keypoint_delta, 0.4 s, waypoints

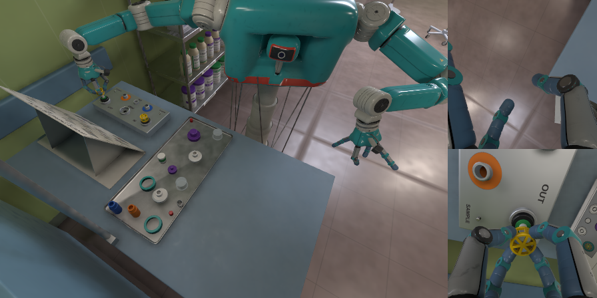R -532 626 771, 0 100 -1, -87 0 -49, 25, tips 0 -19 123, 20 0 123, 0 20 124, -18 0 123. L 487 585 403, 27 92 -28, -78 4 -63, 36, tips 0 25 124, 96 0 108, 0 -24 123, -96 0 108. Base. Camera 1578, 3 81 59, 100 -3 0

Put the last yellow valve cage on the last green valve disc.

R500503505491501482515500495t500511495i487500494m502484493r512500495 L500501501498498494505499500i499500500m500499500r500500500 B500500501
